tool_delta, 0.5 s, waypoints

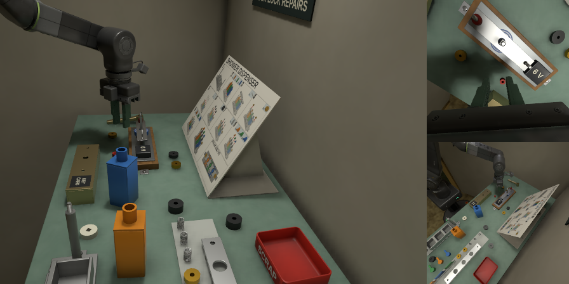R -239 401 890, 0 100 0, 85 0 -53, 29. Camera 498, 3 45 89, 100 -8 0

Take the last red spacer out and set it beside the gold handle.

R594478466500500500500
